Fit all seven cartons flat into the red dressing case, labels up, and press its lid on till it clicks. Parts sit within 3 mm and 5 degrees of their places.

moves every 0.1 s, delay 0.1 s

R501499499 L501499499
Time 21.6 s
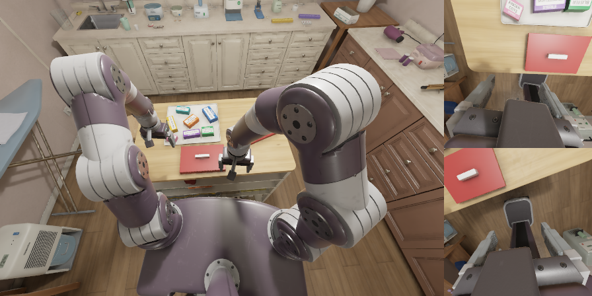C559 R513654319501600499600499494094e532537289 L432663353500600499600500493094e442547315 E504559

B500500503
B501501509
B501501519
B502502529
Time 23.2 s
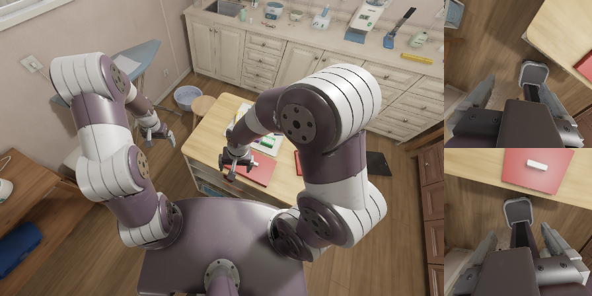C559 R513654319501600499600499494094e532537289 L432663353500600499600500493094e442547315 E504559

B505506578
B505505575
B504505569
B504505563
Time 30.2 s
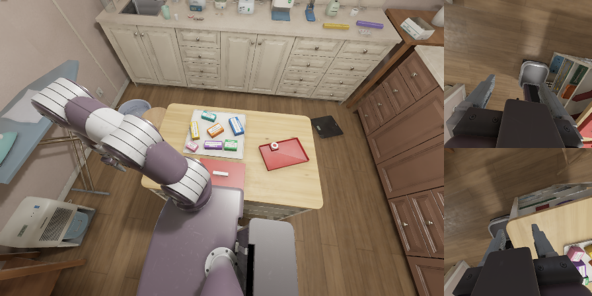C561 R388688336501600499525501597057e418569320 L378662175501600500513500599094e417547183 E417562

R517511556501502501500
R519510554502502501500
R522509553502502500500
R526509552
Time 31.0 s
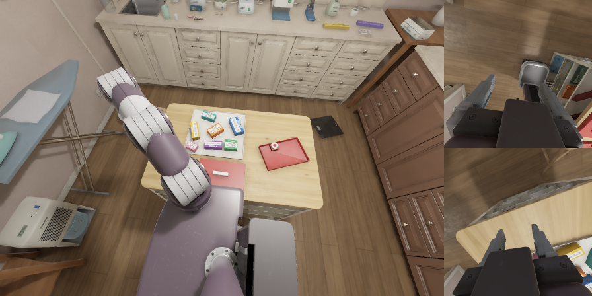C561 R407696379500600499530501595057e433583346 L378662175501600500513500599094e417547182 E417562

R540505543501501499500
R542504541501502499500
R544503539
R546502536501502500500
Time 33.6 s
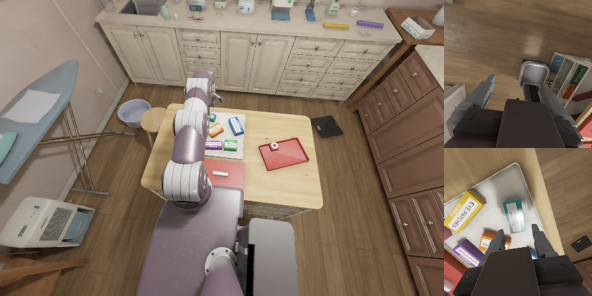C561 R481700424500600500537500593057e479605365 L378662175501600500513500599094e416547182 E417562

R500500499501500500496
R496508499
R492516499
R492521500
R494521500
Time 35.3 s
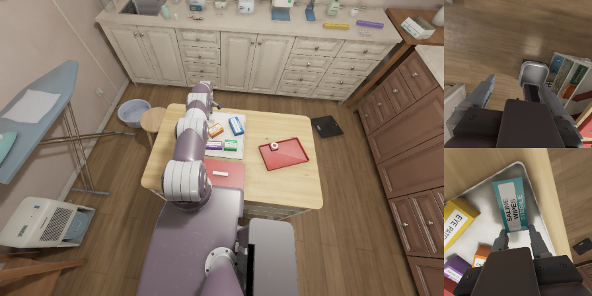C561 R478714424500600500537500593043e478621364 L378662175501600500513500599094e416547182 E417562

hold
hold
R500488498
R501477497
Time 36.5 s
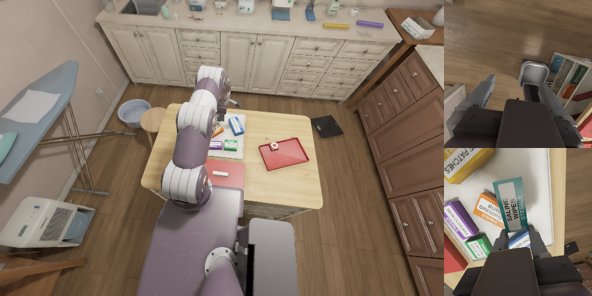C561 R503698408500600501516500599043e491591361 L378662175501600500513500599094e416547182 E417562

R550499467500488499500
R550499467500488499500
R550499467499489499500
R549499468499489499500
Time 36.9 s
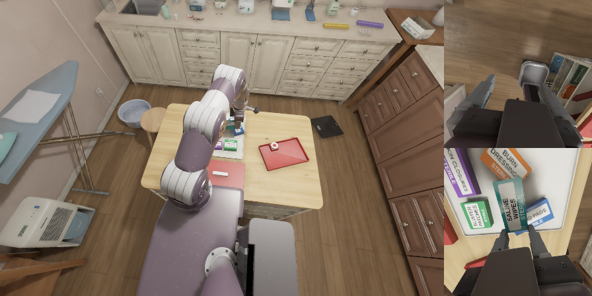C561 R526698393500600501497499600043e508586353 L378662175501600500513500599094e416547182 E417562

R548500469499489499500
R547502470500489499500
R540505473500490499500
R532507479500492499500
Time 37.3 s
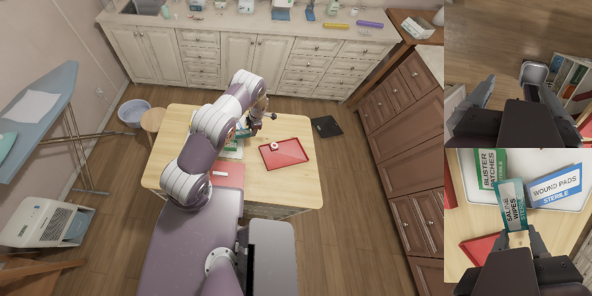C561 R543699383500600501483499599043e517586348 L377662175500600500513500599094e416547182 E417562

R519509488500495499500
R507510495
hold
R499501500
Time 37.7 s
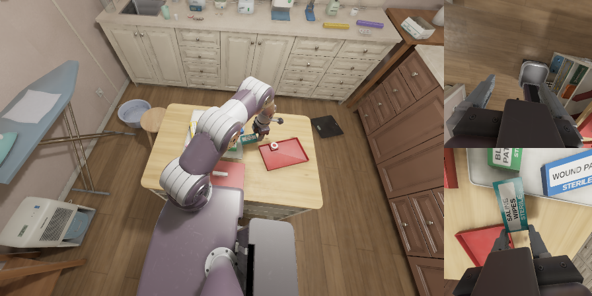C561 R549703379500600501477500597043e523590345 L377662175500600500513500599094e416547182 E417562

hold
hold
B499500500
B492500500
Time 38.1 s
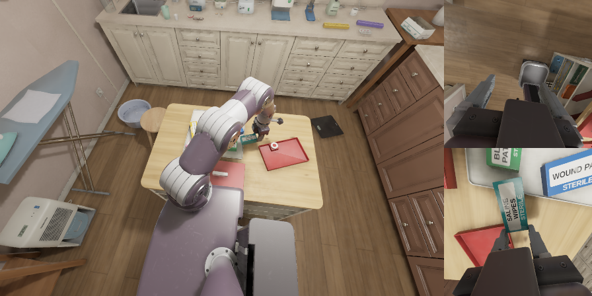C561 R549703379500600501477500597043e523590345 L377662175501600500513500599094e416547182 E417562

B479501500
B465501500
R505500498500500501500 B453501500
B446501500
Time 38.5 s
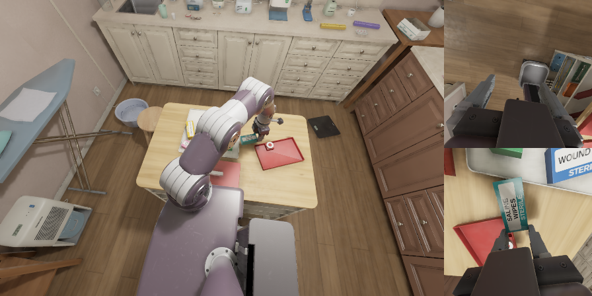C561 R551703379501600500477500597043e523590345 L379662175501600500513500599094e416547182 E417562

B443501500
R499499499 B446501500
B453501499
B463501499
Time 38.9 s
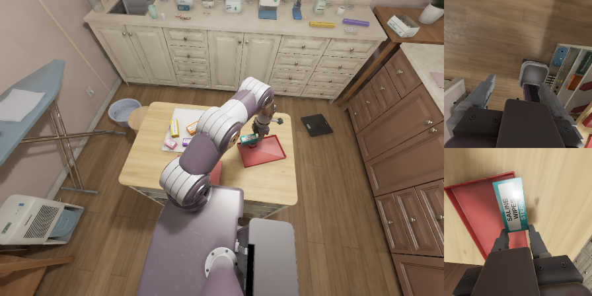C561 R548703379500600500477500597043e521590345 L377661175500600500513500599094e414547183 E417562

B477501500
hold
hold
hold
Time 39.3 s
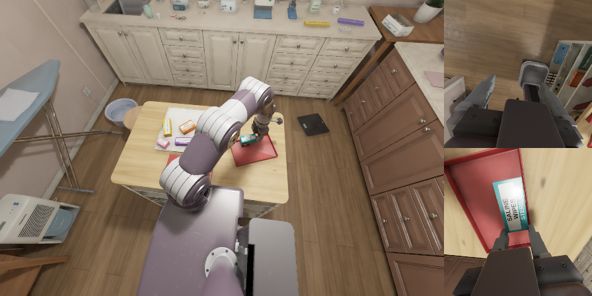C561 R548703379500600500477500597043e521590345 L376661175500600500513500599094e414547183 E417562

hold
hold
hold
hold
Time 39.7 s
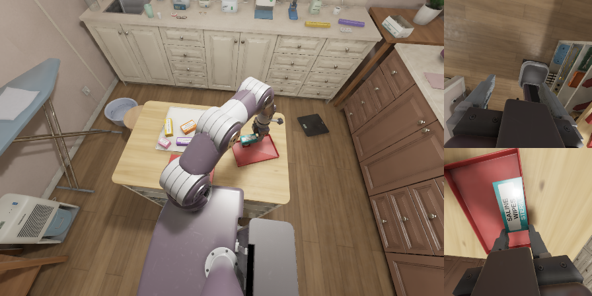C561 R549703379500600500477500597043e523590345 L378662175501600500513500599094e416547182 E417562

hold
hold
hold
hold
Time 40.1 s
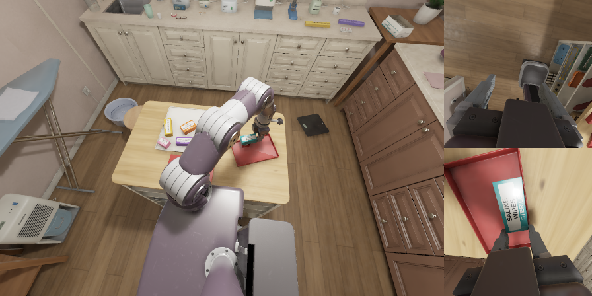C561 R549703379500600500477500597043e523590345 L378662175500600500513500599094e416547182 E417562

hold
hold
hold
R506498501
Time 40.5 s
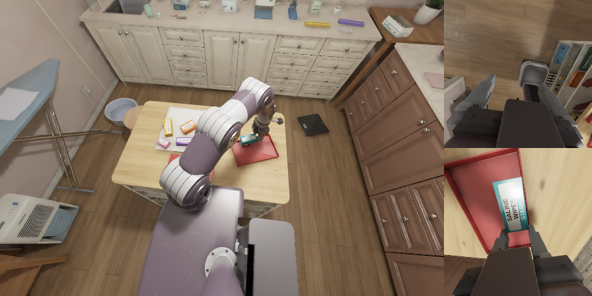C561 R549703379500600500477500597043e523590345 L377662175500600500513500599094e416547182 E417562

R513498503500499500500
R521498506
R526498508500498501500
R525499507
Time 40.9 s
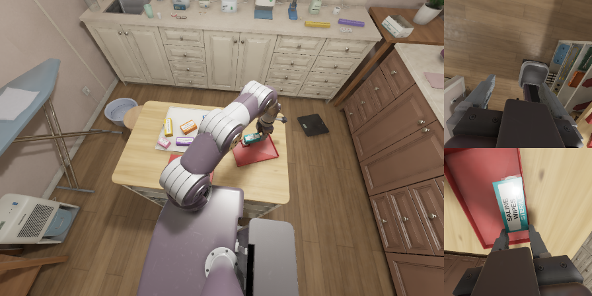C561 R557703381499600500475500597043e526595344 L377662175501600500513500599094e416547182 E417562

R519501505501499500500
R510503502
R503504500
R500503499500500500500
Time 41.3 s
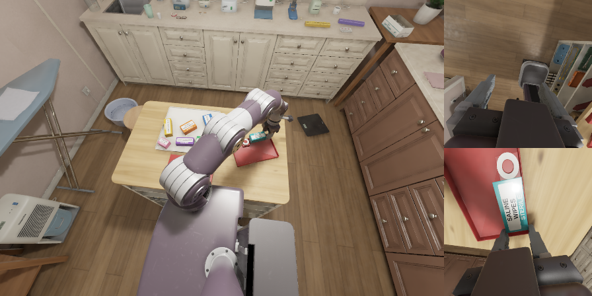C561 R562704383499600501474499597043e528600344 L377662175500600500513500599094e416547182 E417562

hold
hold
R499499499
hold
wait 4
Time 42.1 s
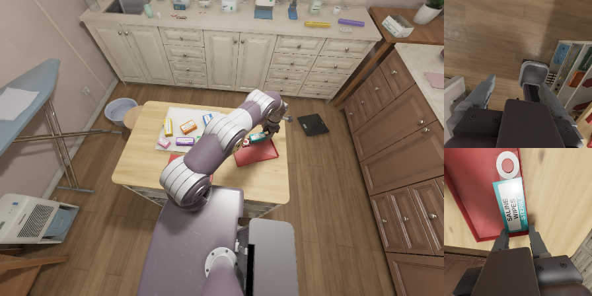C561 R562705383499600500474499597043e528601344 L377662175500600500513500599094e416547182 E417562

R499500500
R499502500
R499503500
R499503499
R499504499
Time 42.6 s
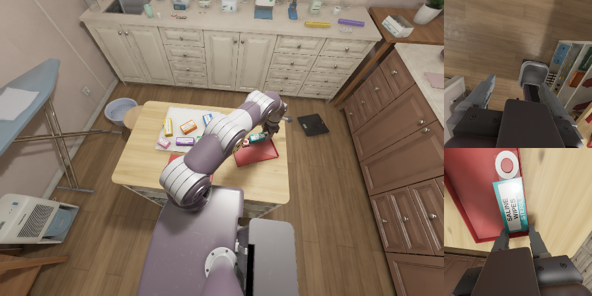C561 R562706383499600500474499597043e528602344 L377662175500600500513500599094e416547182 E417562

R499505499
R500505499
R500504499
R500504499
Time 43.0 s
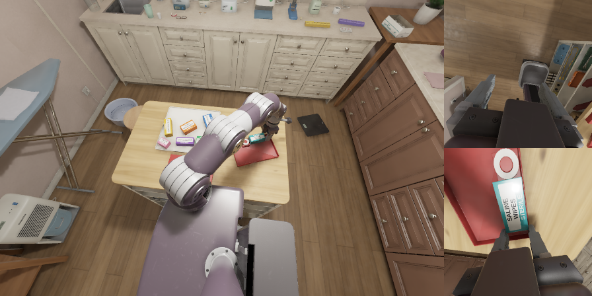C561 R562708383499600500474499597043e528604344 L377662175500600500513500599094e416547182 E417562

R499504500
R499505499
R499505499
R500505499
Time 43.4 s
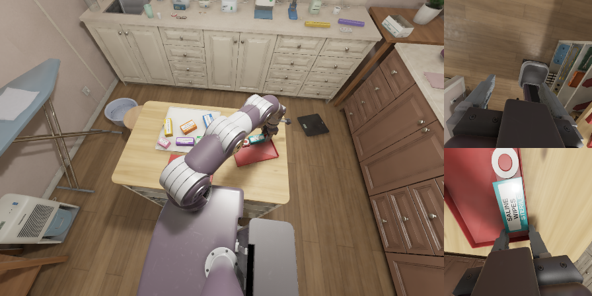C561 R562711383499600500474499597043e528607344 L377662175500600500513500599094e416547182 E417562

R500504500
R498504499
R497503500
R498502500
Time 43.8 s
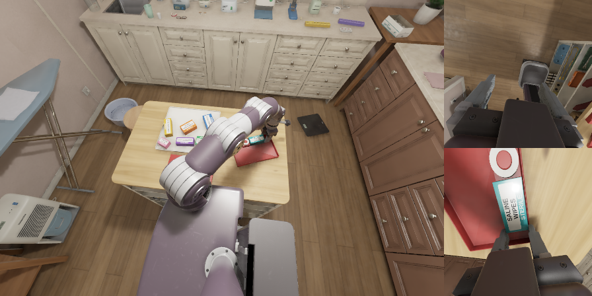C561 R562713383499600500474499597043e528609344 L377662175500600500513500599094e416547182 E417562

R499500500500500500508
hold
R499499499
hold
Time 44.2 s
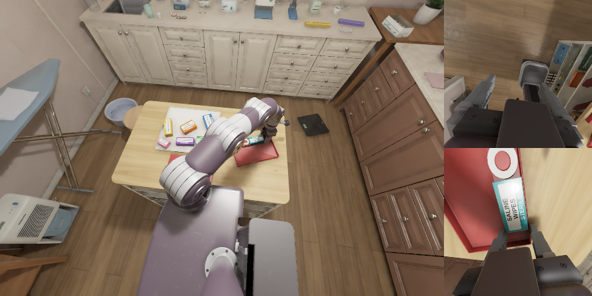C561 R562714384499600500474499597051e528610344 L377662175500600500513500599094e416547182 E417562

hold
hold
R499490499
R498480500500502500500
R490476503500508500500
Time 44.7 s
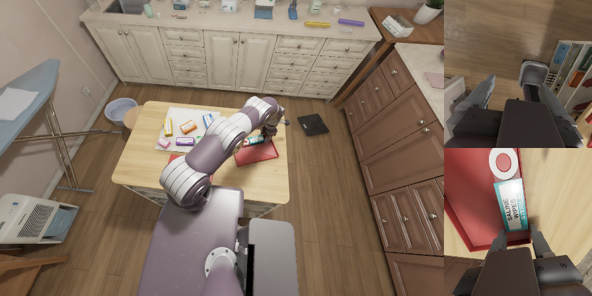C561 R561710384499600500475499597051e528606344 L377662175500600500513500599094e416547182 E417562

R480478506500513500521
R470484509500517499500
R465490510500518499500
R463495511500519500500
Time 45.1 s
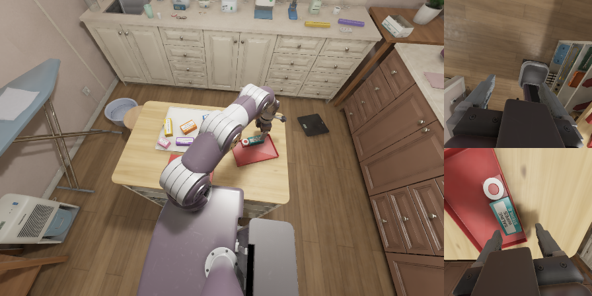C561 R552704387500600501494499600072e524598347 L377662175500600500513500599094e416547183 E417562

R463497511500519501500
R463498511500519501500
R463499512500518501500
R462499511500518501500
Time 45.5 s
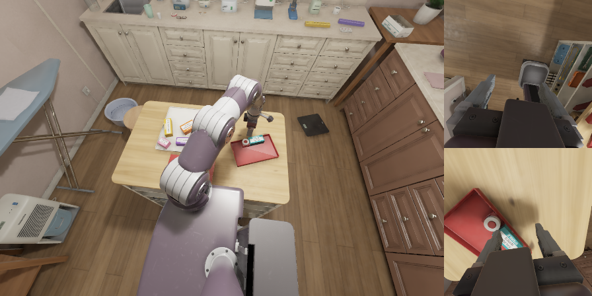C561 R535703392501600500525500597072e513592352 L377662175500600500513500599094e416547182 E417562

R463499512500519501500
R463499511500519501500
R463499511500518501500
R463499511500518500500
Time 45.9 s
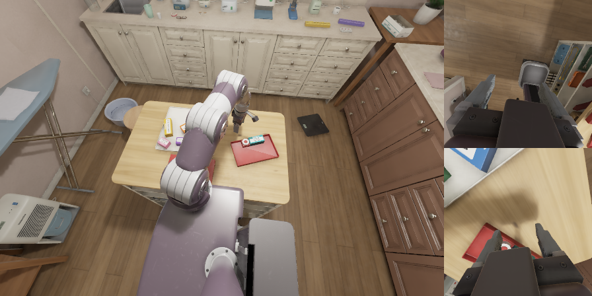C561 R522703397500600500548500588072e506592355 L378662175500600500513500599094e416547182 E417562

R463499511501519500500
R463499511501519501500
R464498511500519501500
R464499512500519501500
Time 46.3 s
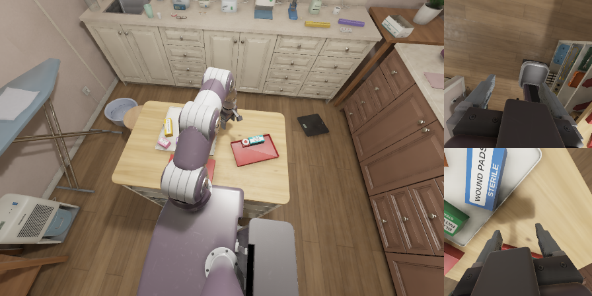C561 R506703402501600500570499572072e496591359 L378662175501600500513500599094e416547182 E417562

R463499512500518501500
R463500511500518501500
R464500510500518501500
R467500510501517501500
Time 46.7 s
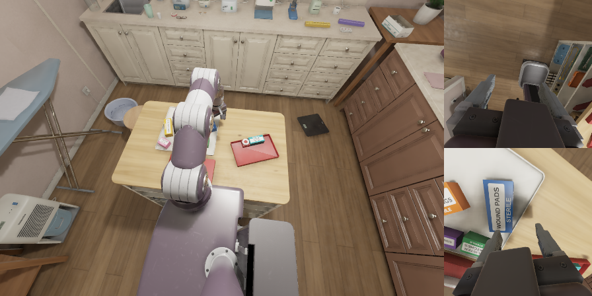C561 R491703407501600499586500550072e487593361 L378662175501600500513500599094e416547182 E417562

R471502509501515500500
R479503506500511500500
R488503503500507501500
R495502501
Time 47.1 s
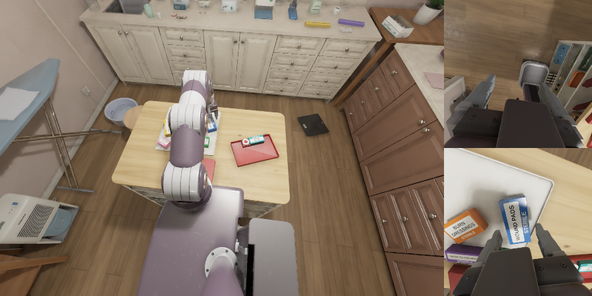C561 R480705410501600499595499532072e479596363 L378662175501600500513500599094e416547182 E417562

hold
hold
R501499499
R501500499500500500496
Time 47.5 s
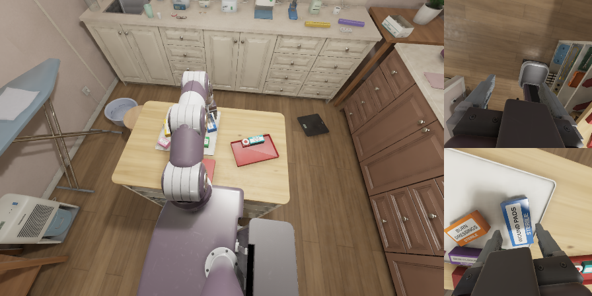C561 R479705411500600500595500531072e478597363 L378662175501600500513500599094e416547182 E417562

R502506500
R502513501
R502517500
R501517499
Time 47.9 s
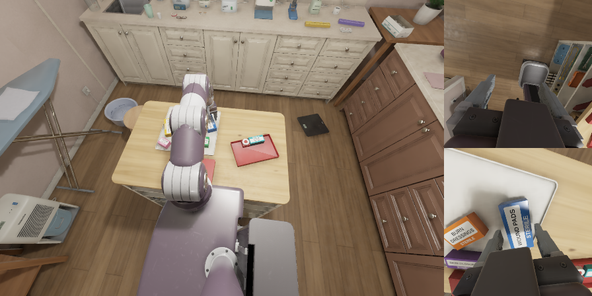C561 R480710411500600499595500531068e479602363 L378662175501600500513500599094e416547182 E417562

R501512499
R500505499
hold
R500499499
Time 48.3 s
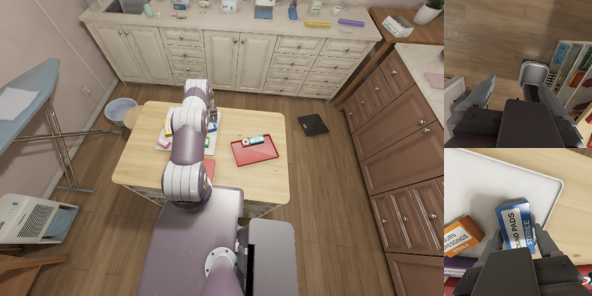C561 R480714411500600499595500531068e479605364 L378662175501600500513500599094e416547182 E417562

hold
R501499499500500500496
hold
R501499499501500500496
hold
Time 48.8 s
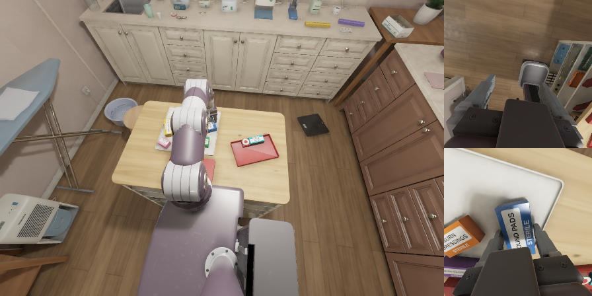C561 R480714411500600499595500531064e479605364 L378662175501600500513500599094e416547182 E417562

R500499499500500500496
hold
R500499499500500500496
hold
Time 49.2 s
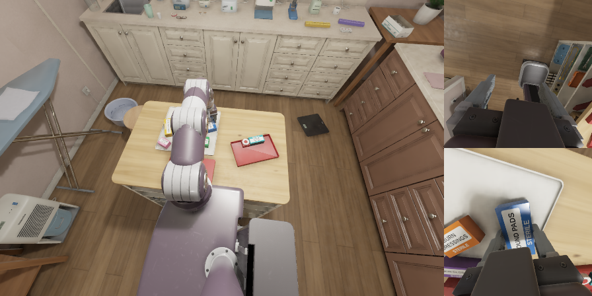C561 R480714411500600500595500531058e479605364 L378662175501600500513500599094e416547182 E417562

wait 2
R501488499
R501477499500501500500
R504468496500505500500
R507467491500510500500
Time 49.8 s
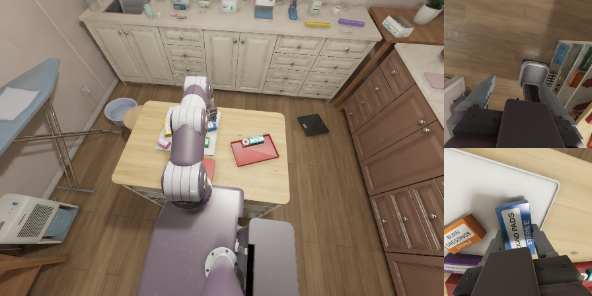C561 R480709411500600500595499530057e479601363 L378662175501600500513500599094e416547182 E417562

R514473483500516500500
R521483476499519501500
R524491474499520501500
R525495474499520500500
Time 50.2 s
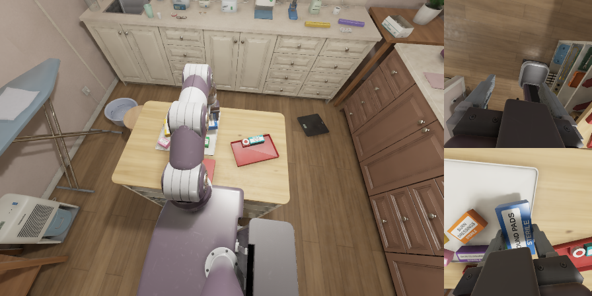C561 R486698404500600500600500507057e484586359 L378662175501600500513500599094e416547182 E417562

R525497473500520500500
R524498472500520500500
R524499472499520500500
R524499472499520500500
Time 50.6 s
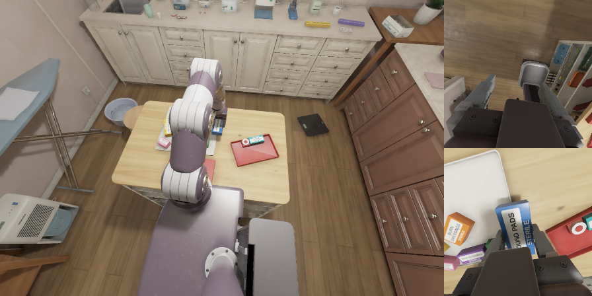C561 R496698393500600500597500477057e491580355 L378662175501600500513500599094e416547182 E417562

R524500472500519500500
R525499473500519499500
R525499473500520499500
R524499473500520500500
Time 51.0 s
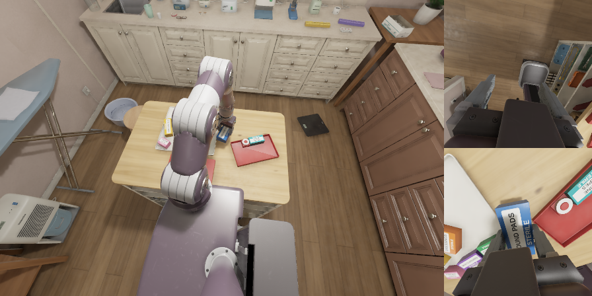C561 R505698383500600500589500454057e496578352 L378662175501600500513500599094e416547182 E417562

R524499472500520500500
R524499472499520500500
R524499472499519500500
R524499473500519500500
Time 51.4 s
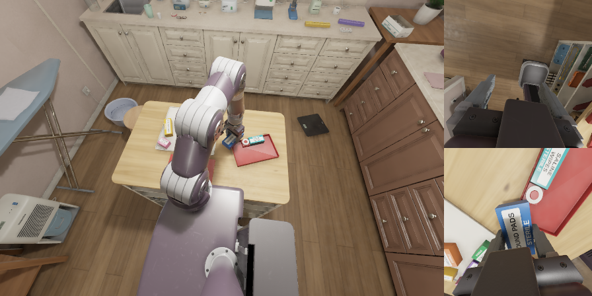C561 R515698372500600500571500430057e504576347 L378662175501600500513500599094e416547182 E417562

R524500473500520500500
R523501473499520500500
R523502473499519499500
R522504475500518499500
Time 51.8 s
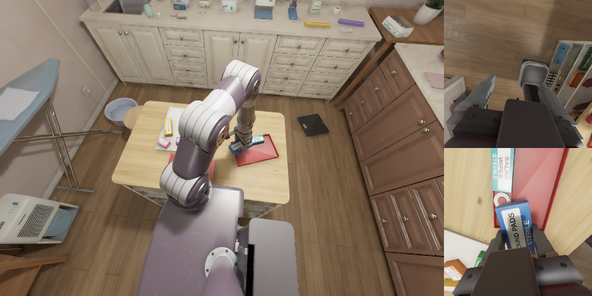C561 R525698361499600500548500412057e513575341 L377662175501600500513500599094e416547183 E417562

R518508479500516500500
R513511485500513500500
R507512492500508500500
R502510497
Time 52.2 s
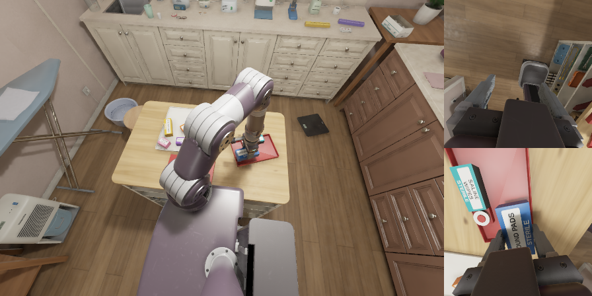C561 R533701352499600500526500403057e520577337 L377662175500600500513500599094e416547183 E417562

R500505499
R499501500
hold
hold
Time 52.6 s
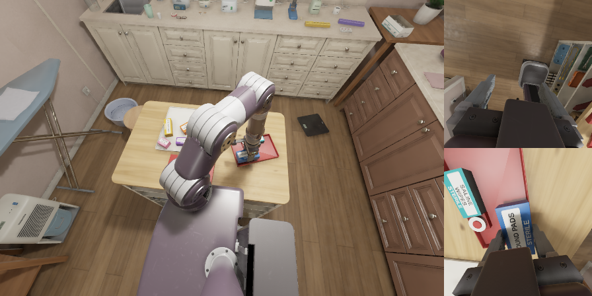C561 R533704352499600500524500403057e521580337 L377662175500600500513500599094e416547183 E417562

R500499499
hold
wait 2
R501501499500500499500
R501502498
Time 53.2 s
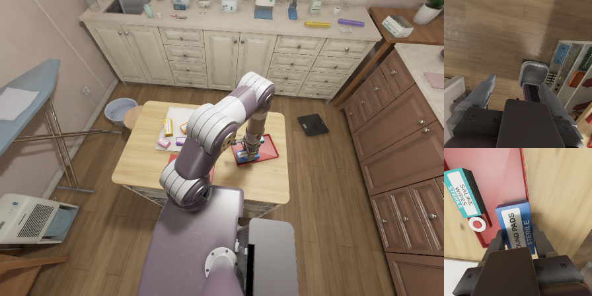C561 R533705352499600500524500403057e521580337 L377662175500600500513500599094e416547183 E417562

R501503498
R500504499
R500505499
R500505499
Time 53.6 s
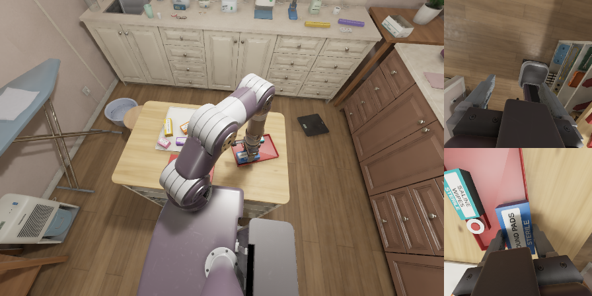C561 R534707351500600500524500403057e522582337 L377662175500600500513500599094e416547183 E417562

R500505499
R499505499
R499504499
R500504500
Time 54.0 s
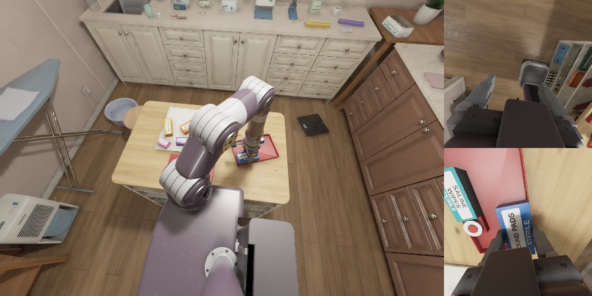C561 R534709351500600500524499403057e522583338 L377662175500600500513500599094e416547183 E417562

R500505500
R500505499
R500505499
R499505499
